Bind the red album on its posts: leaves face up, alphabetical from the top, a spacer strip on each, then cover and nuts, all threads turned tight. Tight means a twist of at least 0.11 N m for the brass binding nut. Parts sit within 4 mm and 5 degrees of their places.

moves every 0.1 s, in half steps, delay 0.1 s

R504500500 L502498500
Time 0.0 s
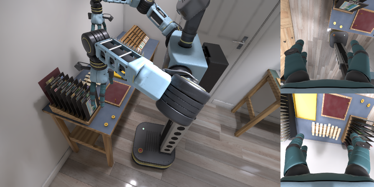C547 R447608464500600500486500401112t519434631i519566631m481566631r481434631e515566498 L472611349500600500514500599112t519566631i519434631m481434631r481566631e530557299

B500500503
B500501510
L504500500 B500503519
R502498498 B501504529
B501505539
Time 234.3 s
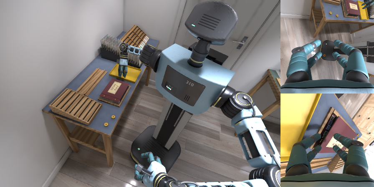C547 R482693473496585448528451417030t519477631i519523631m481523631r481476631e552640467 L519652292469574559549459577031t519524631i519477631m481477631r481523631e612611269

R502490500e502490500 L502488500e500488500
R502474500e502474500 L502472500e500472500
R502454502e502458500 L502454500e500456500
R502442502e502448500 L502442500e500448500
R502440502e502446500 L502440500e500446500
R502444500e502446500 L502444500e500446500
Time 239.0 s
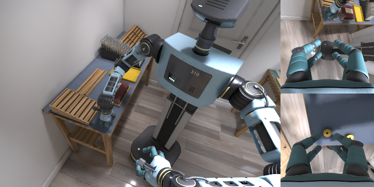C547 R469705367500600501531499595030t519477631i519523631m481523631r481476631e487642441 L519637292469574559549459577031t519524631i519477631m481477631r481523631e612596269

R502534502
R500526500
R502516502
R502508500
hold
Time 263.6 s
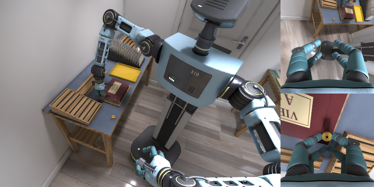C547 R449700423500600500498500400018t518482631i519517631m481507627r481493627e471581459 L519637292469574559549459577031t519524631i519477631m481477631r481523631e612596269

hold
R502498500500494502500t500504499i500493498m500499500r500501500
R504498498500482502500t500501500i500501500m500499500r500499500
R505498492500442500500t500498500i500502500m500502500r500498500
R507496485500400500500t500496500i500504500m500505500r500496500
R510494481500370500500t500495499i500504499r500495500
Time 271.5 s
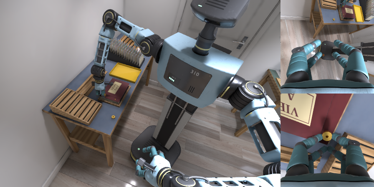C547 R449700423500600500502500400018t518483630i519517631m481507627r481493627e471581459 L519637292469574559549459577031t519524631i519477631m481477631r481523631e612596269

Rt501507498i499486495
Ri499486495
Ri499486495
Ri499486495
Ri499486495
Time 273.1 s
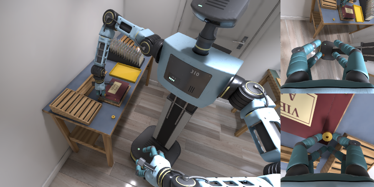C547 R449700422500600500514500401022t519481630i519520631m481508628r481491628e471581459 L519637292469574559549459577031t519524631i519477631m481477631r481523631e612596269

R512494481500362502500m500508501r500493501
R516494483500358500500m500509502r500491502
R521496486500356500500m500509503r500491503
R523498492500356500500m500507503r500493503
R524498496500356502500t500499501m500505502r500495502
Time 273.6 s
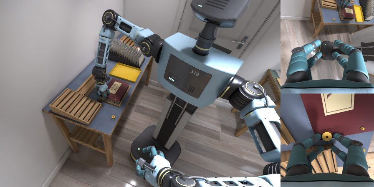C547 R452699419500600500592500461029t519478630i519523631m481519630r481481630e470581458 L519637292469574559549459577031t519524631i519477631m481477631r481523631e612596269

R524498500500356502500
R526498504500356500500
R523498510502356500500
R521500514500354500500m500501500r500499500
R517500518500356500500e493480485
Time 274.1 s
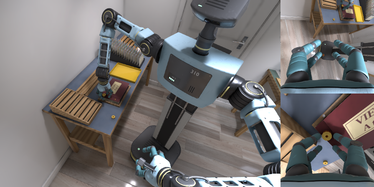C547 R457699420500600500571500570030t519477631i519523631m481522631r481478631e470578457 L519637292469574559549459577031t519524631i519477631m481477631r481523631e612596269

R512500521500356500500
R508498523500356502500
R504498522500356500500
R498498522500356500500
R494498524500356500500e487480471
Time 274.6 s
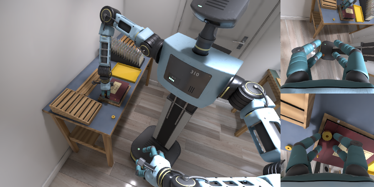C547 R458699424500600500483500599030t519477631i519523631m481523631r481477631e468575454 L519637292469574559549459577031t519524631i519477631m481477631r481523631e612596269

R490498519500356502500e483480462
R486498517500354502500
R483500511500354500500
R481500508500356500500
R480500502500356500500e468486407
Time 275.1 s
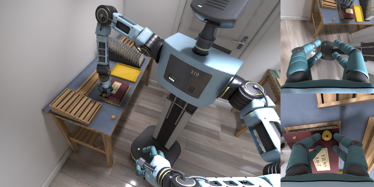C547 R455699428500600500405500532030t519477631i519523631m481523631r481477631e465570446 L519637292469574559549459577031t519524631i519477631m481477631r481523631e612596269

R480500498500356502500e468490389
R483502492500356502500
R487504487500358500500
R493504489500394500500
R496502496502442500500
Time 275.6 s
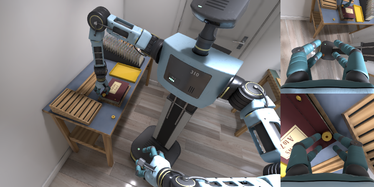C547 R450700426500600499426499433030t519477631i519523631m481523631r481477631e459569427 L519638292469574559549459577031t519524631i519477631m481477631r481523631e612596269

R498502500500478500500
hold
hold
hold
hold
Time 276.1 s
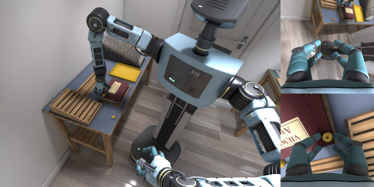C547 R450700426500600500439500421029t519477631i519523631m481523631r481476631e459569423 L519637292469574560549459577031t519524631i519477631m481477631r481523631e612596269

hold
Rr500501500
Rt500499500
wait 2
R498502504500504502500t500504500i500494500m500495500r500505500
hold
Rt500505500m500495500
R498502502500504502500t500505500i500499500m500495500r500505500
R498502502500506502500t500505500r500505500
R500502502500510502500t500505498i500489496m500492497r500508497
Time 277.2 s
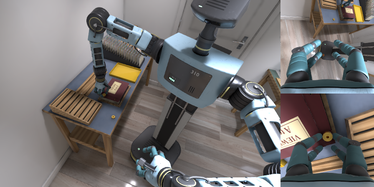C547 R450700426500600500438500421023t519481631i519520632m481518631r481481631e459569423 L519637292469574559549459577031t519524631i519477631m481477631r481523631e612596269

R500502504500520502500t500516493i500472487m500476488r500524489
R504502504500536500500t500518491i500468484m500473485r500526486
R509502509500572500500t500518492
R515500511500608502500m500485491r500515491e509502555
R519500510500634502500m500485491e521506602
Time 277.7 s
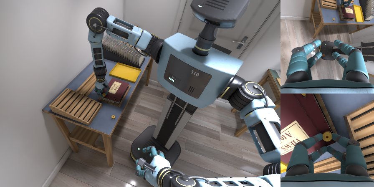C547 R450700427500600500424500435017t519484630i519517631m481505626r481494626e459569424 L519637292469574560549459577031t519524631i519477631m481477631r481523631e612596269

R523500508498644502500m500484491r500516491e530512619
R526500502498646500500e533518607
R524500496498646500500e531520585
R523500490500646500500e526522567
R521500488500646500500e520522548
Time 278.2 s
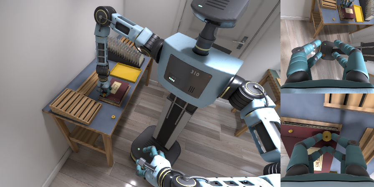C547 R455700427499600500404499530017t519483630i519516631m481505626r481494626e464571445 L519637292469574560549459577031t519524631i519477631m481477631r481523631e612596269

R518500483498646500500
R514500481498646500500
R508500479498644500500
R504500476500644500500
R502500478500644500500
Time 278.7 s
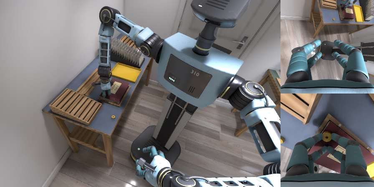C547 R458700424499600500480500598016t518483630i519516631m481505626r481494626e468575453 L519637292469574560549459577031t519524631i519477631m481477631r481523631e612596269

R496500478498644500500
R492500479498644500500
R487500483498636500500
R491502487498598500500
hold
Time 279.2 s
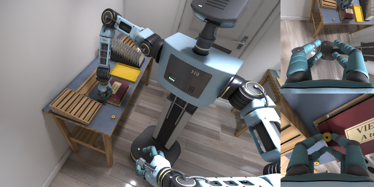C547 R456700420500600501581500559017t518483630i519516630m481505626r481494626e470580457 L519637292469574559549459577031t519524631i519477631m481477631r481523631e612596269

hold
R500500498
hold
hold
R494500497498536502500
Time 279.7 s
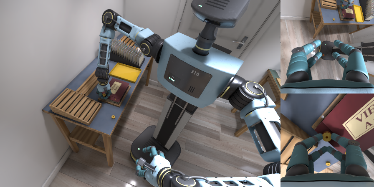C547 R456700419500600501589500546017t519483630i519516630m481505626r481494626e470580457 L519637292469574559549459577031t519524631i519477631m481477631r481523631e612596269

R488500497498572502500
R484500497498598500500
R484500501500606500500
R482500502500608500500
R484500505500602502500
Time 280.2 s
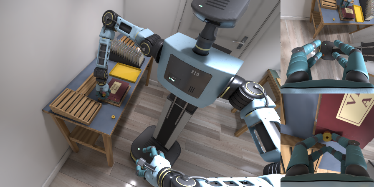C547 R453700419500600500600500491017t518483630i519516631m481505626r481494626e470582458 L519637292469574559549459577031t519524631i519477631m481477631r481523631e612596269

R488500505500572502500
hold
R498500502500514500500
hold
hold
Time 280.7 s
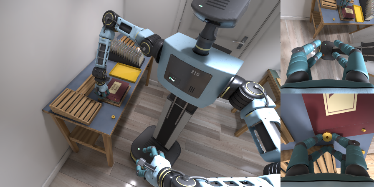C547 R451700419500600500589500454018t518483630i519517631m481505626r481494626e470582458 L519637292469574559549459577031t519524631i519477631m481477631r481523631e612596269

hold
Rt501509497i500484494m500492496r500508496
Rt499500500i500500499m500501500r500501500
Rt500498500i500502500m500502500r500498500
Rt500496500i500504500m500504500r500496500
Rt501495500i500503500m500504500r500496500
Rm500503500
Rt501500500i500502500r500498500
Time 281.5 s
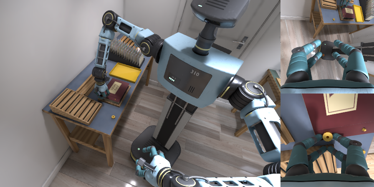C547 R451700419500600500588500453025t518479630i519521631m481508627r481491627e470582458 L519637292469574559549459577031t519524631i519477631m481477631r481523631e612596269

Rt500501500i500502500
R502496500
R502488500i500502500
R502476500500498502500i500502500m500505501r500496501
R504462498500494502500t500499501m500509503r500492503
R513458489500478500500t500498501m500510503r500491503
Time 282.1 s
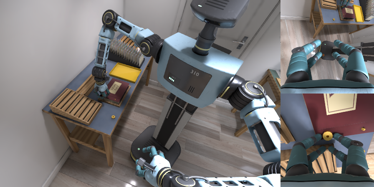C547 R451699419500600500589500454028t518479630i519523631m481511627r481488627e470581458 L519637292469574559549459577031t519524631i519477631m481477631r481523631e612596269

R522462476500456500500m500509503r500492503
R533474463500430500500t501499500m500506502r500494502
R540488453500412500500m500504501
R545498448500402498500
R545506444500398500500r500498500
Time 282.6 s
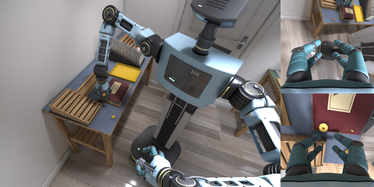C547 R456692414499600500599501488031t519477631i519524631m481522631r481478631e471576457 L519637292469574559549459577031t519524631i519477631m481477631r481523631e612596269

R547510444500394500500
R549512442500392500500r500499500
R549514442500392500500m500501500
R549514442500392500500
R549516440500392500500
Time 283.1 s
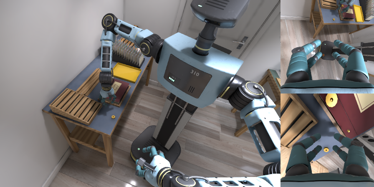C547 R465694401500600500578500562031t519477631i519524631m481523631r481477631e469588458 L519637292469574559549459577031t519524631i519477631m481477631r481523631e612596269

R552516436500396500500
R554520434500408500500
R552524438498428500500
R541526449498452500500
R527522470
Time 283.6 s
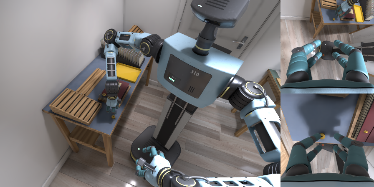C547 R476699388500600500518500598031t519477631i519524631m481523631r481477631e471609455 L519637292469574559549459577031t519524631i519477631m481477631r481523631e612596269

R513516485500490502500
hold
hold
hold
hold
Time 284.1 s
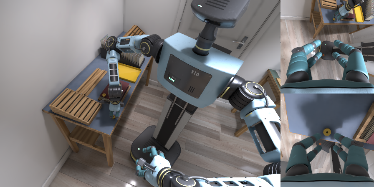C547 R479702383499600500507500600031t519477631i519524631m481523631r481477631e472616453 L519637292469574559549459577031t519524631i519477631m481477631r481523631e612596269

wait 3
R502506502
R502516500500502498500
R504528500500504498500
R504536500
R504538500498504500500
R504534500
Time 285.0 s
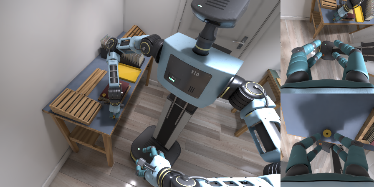C547 R479706383500600500508500600031t519477631i519524631m481523631r481477631e473619452 L519637292469574559549459577031t519524631i519477631m481477631r481523631e612596269

R502526502
R502516502
R502508500
hold
hold
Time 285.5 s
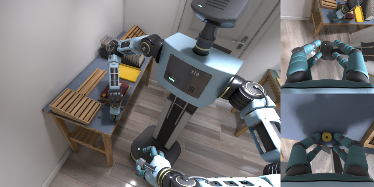C547 R479712383500600500510500600031t519477631i519524631m481523631r481477631e475622452 L519637292469574559549459577031t519524631i519477631m481477631r481523631e612596269

hold
Rt500504500i500496500m500496500r500504500
hold
Rt500504500i500496500r500504500
Rt500504500i500496500m500496500r500504500
Rt500504500i500496500m500496500r500504500
Rt500499500i500499500r500504500
